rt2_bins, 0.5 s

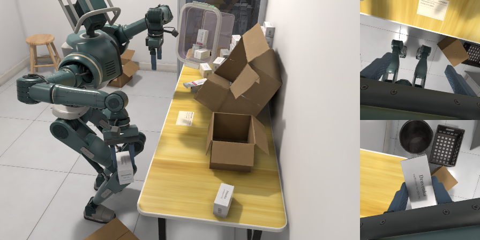R 351 -611 158, 12 -32 -94, -91 -41 2, 46. L 350 -46 279, 0 0 -100, 0 -100 0, 110. Camera 646 -1393 873, -11 83 -55, 99 14 1

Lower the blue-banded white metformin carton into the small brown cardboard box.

0 134 178 84 127 131 188 153 128 128 128 128 128 128 0
